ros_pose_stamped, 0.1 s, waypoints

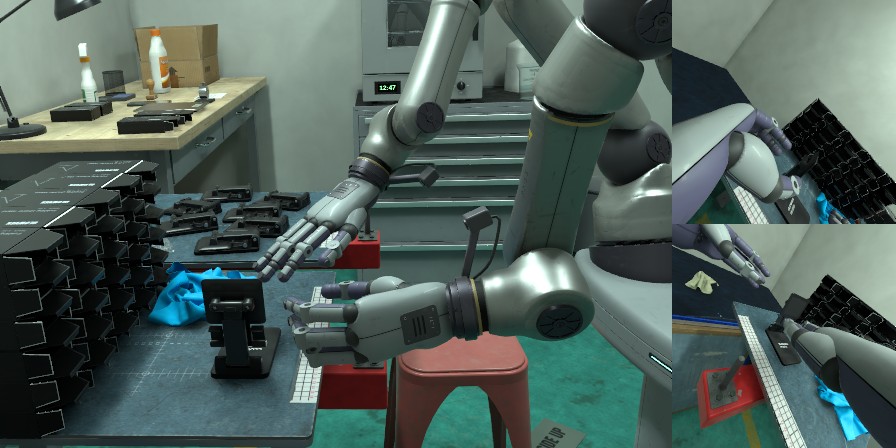R 525 -125 845, 12 10 -99, 85 51 16, 33, tips 61 114 81, 33 159 105, 6 170 111, -22 161 106. L 577 77 912, 62 -76 -16, -77 -64 5, 40, tips 17 -23 137, 25 -80 138, 5 -80 138, -14 -80 134. Camera 646 730 1225, -14 -94 -32, -99 16 -4
right_pose: {position: {x: 0.5245, y: -0.1251, z: 0.8449}, orientation: {x: 0.489, y: 0.869, z: 0.075, w: 0.029}}
right_gripper: {position: 0.0335}
right_thumb: {thumb_x: 0.0607, thumb_y: 0.1142, thumb_z: 0.0814}
right_index: {index_x: 0.0335, index_y: 0.1586, index_z: 0.1048}
right_middle: {middle_x: 0.0055, middle_y: 0.1698, middle_z: 0.1110}
right_ring: {ring_x: -0.0223, ring_y: 0.1605, ring_z: 0.1061}
left_pose: {position: {x: 0.5772, y: 0.0767, z: 0.9117}, orientation: {x: 0.696, y: -0.309, z: 0.578, w: 0.292}}
left_gripper: {position: 0.0401}
left_thumb: {thumb_x: 0.0167, thumb_y: -0.0230, thumb_z: 0.1371}
left_index: {index_x: 0.0250, index_y: -0.0797, index_z: 0.1381}
left_middle: {middle_x: 0.0055, middle_y: -0.0795, middle_z: 0.1379}
left_ring: {ring_x: -0.0144, ring_y: -0.0801, ring_z: 0.1340}

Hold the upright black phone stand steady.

right_pose: {position: {x: 0.5238, y: -0.1260, z: 0.8318}, orientation: {x: 0.490, y: 0.868, z: 0.071, w: 0.033}}
right_gripper: {position: 0.0337}
right_thumb: {thumb_x: 0.0608, thumb_y: 0.1141, thumb_z: 0.0819}
right_index: {index_x: 0.0329, index_y: 0.1582, index_z: 0.1063}
right_ring: {ring_x: -0.0222, ring_y: 0.1601, ring_z: 0.1064}
left_pose: {position: {x: 0.5856, y: 0.0900, z: 0.8974}, orientation: {x: 0.698, y: -0.282, z: 0.602, w: 0.268}}
left_gripper: {position: 0.0397}
left_thumb: {thumb_x: 0.0167, thumb_y: -0.0222, thumb_z: 0.1371}
left_index: {index_x: 0.0250, index_y: -0.0796, index_z: 0.1377}
left_middle: {middle_x: 0.0055, middle_y: -0.0802, middle_z: 0.1380}
left_ring: {ring_x: -0.0148, ring_y: -0.0809, ring_z: 0.1340}
